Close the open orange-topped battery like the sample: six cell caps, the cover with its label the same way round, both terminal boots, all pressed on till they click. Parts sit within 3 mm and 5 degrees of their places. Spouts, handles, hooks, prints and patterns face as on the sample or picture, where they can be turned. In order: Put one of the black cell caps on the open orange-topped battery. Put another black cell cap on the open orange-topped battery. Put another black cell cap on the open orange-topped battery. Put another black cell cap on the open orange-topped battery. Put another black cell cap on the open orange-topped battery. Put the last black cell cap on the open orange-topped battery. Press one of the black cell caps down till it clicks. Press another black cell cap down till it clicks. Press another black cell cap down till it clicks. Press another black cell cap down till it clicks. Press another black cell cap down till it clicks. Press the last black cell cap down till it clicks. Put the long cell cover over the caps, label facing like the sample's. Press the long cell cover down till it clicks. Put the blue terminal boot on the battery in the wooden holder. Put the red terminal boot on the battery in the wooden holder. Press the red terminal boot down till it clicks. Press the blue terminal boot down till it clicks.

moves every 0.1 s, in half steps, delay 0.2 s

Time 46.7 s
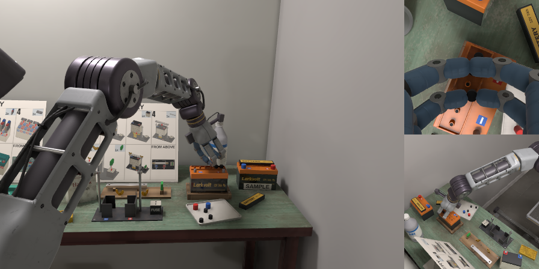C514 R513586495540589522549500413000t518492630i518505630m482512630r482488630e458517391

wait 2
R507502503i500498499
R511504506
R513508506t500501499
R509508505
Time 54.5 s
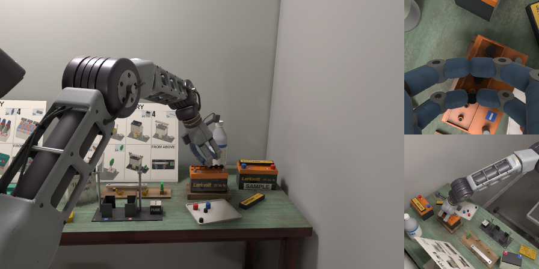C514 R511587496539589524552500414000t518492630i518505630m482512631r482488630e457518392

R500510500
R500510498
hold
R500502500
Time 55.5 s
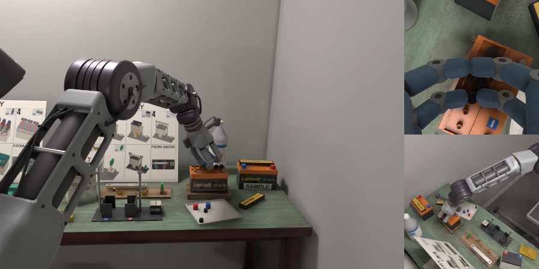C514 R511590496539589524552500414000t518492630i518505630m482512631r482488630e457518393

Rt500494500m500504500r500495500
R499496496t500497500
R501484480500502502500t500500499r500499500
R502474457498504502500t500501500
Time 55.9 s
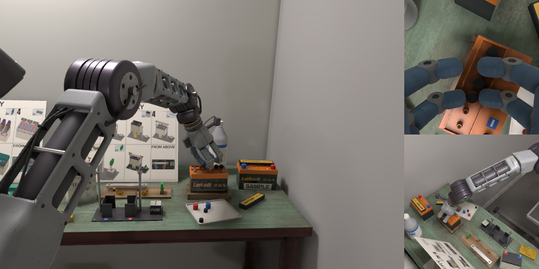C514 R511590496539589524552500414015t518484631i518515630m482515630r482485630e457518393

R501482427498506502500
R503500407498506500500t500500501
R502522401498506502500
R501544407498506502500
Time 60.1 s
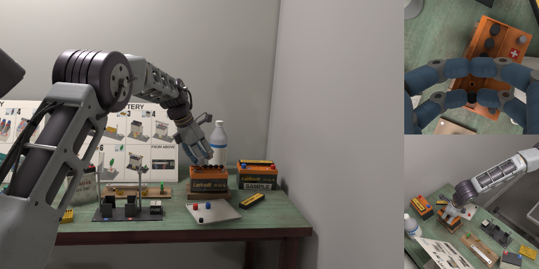C514 R504587494539589523550500414000t518492630i518506630m482512631r482488631e453515390

R511508504
R504508501
R502510502
R500510500
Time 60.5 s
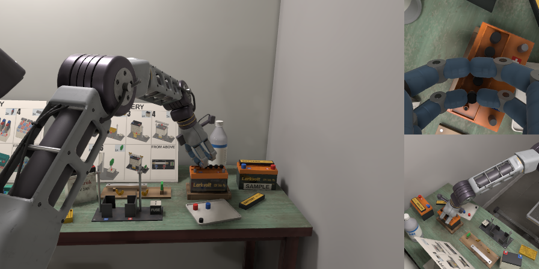C514 R507588496539589523550500414000t518492630i518506630m482512631r482488631e455517392

R500510500
R500506500
R500506500m500497498
hold
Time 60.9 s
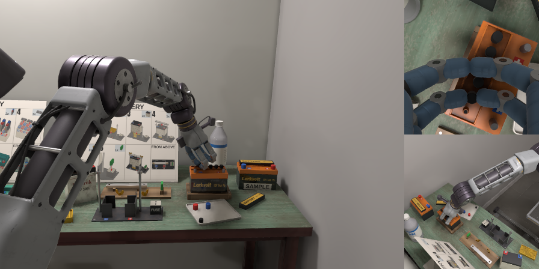C514 R507590496539589523550500414000t518492630i518506630m482512631r482488631e455517392

hold
R500500500
Rt500499499i500501499m500499499r500501499
Rt500495500i500506500m500502500r500498500
Rt500492501i500510500m500504500r500496500
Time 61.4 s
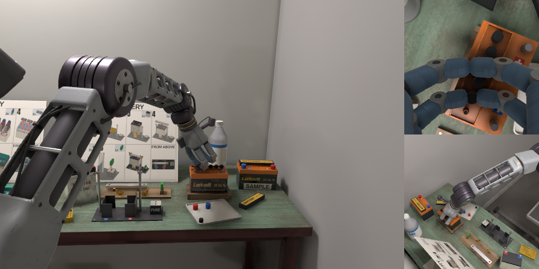C514 R507590496539589523550500414000t518492630i518506630m482512630r482488630e455517392

Rt500493501i500509501r500495501
R499496496m500505501
R501484480500502500500m500506501r500494502
R502472457498504500500
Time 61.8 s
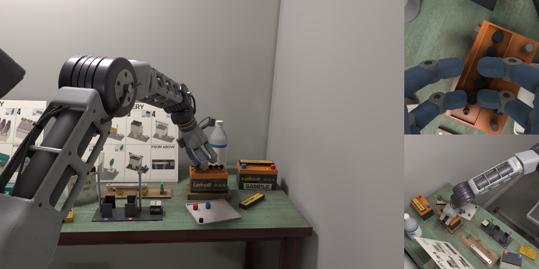C514 R507590496539589523550500414014t518485631i518514630m482512629r482487629e455517392

R504476429498506502500m500503501r500498501
R505496406498508502500m500499500
R505514396500508502500r500503499
R503528398498508502500
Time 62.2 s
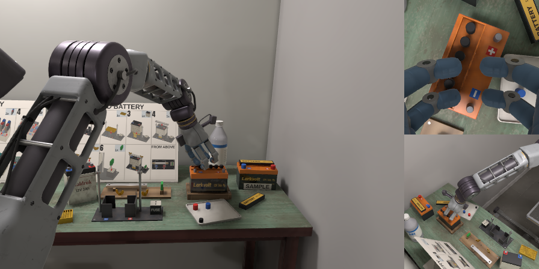C514 R507587485539589521548500412016t518484631i518516630m482518631r482481631e454511386

R504540402498508502500r500502499
R505546406498508502500
R505552406498510502500r500501500
R505550410498510502500
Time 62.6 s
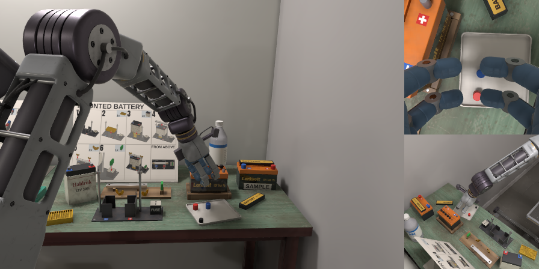C514 R508593465539590519543501410016t518484631i518516630m482516631r482483631e453500373

R503544427498508502500
R504532445498506500500
R500518470498504500500
R500506488
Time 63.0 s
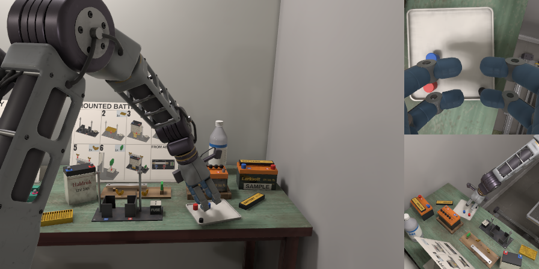C514 R509602448539591516537501407016t518484631i518516630m482516631r482484631e452496364

hold
hold
R502512502
R504524501
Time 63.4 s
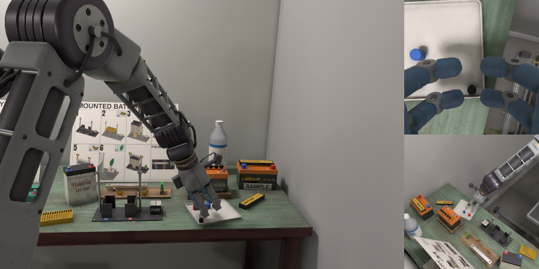C514 R509604445539591515536500407016t518484631i518516630m482516631r482484631e453495363

R504528501
R500524502
R497516507
R494506513
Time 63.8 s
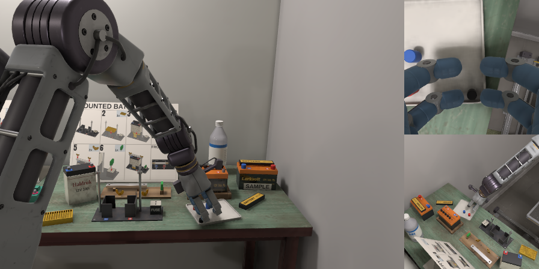C514 R509608446539591515536500407016t518484631i518516630m482516631r482484631e454496365

R493498519
R491500522
R491500520
R492500517
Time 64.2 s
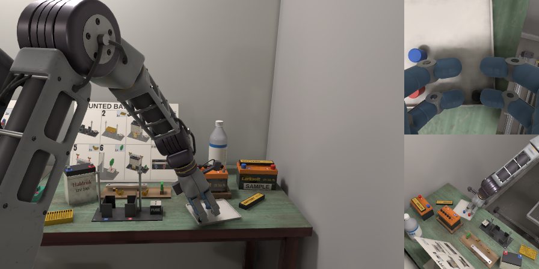C514 R508609449539591515536500407016t518484631i518516630m482516631r482484631e454498367

hold
hold
R504500497
R503502493
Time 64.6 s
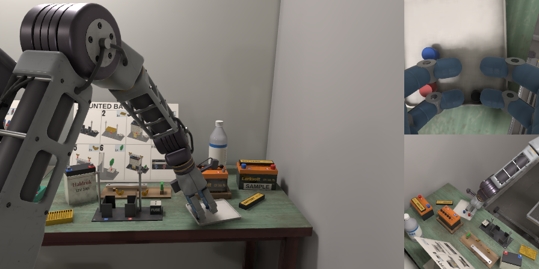C514 R507610451539591515536500407016t518484631i518516630m482516631r482484631e453499370

R503506493
R501506496
R500506500
R500502500
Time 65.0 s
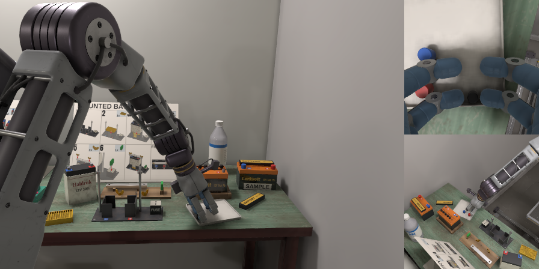C514 R507610450539591515536500407016t518484631i518516630m482516631r482484631e454499369

hold
hold
Rt500503500i500497500m500497500r500504500
R500502500t500505500i500495500m500495500r500505500
Rm500495500r500505500
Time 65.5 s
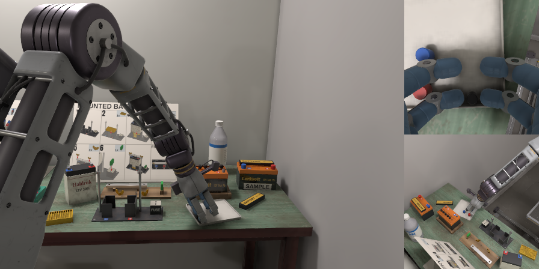C514 R508611450539591515536500407016t518484631i518516630m482516631r482484631e454499370

R498498502t500504500i500495500m500495500r500505500
R497476510500498500500t500503500i500495500m500501500r500500499
R496454525500496500500t500503500i500495500m500501499r500500499
R493438546502490498500t500504500i500495500
